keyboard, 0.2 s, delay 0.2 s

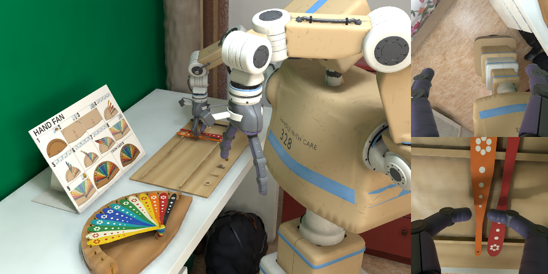R -24 919 1808, 0 100 -1, 39 0 92, 19, tips 0 -18 130, 0 18 130. L 71 510 852, 0 100 0, -44 0 90, 126, tips 0 75 146, 0 -74 147. Base. Camera 1678, 0 46 89, 100 0 0

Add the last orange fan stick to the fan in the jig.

R> f6
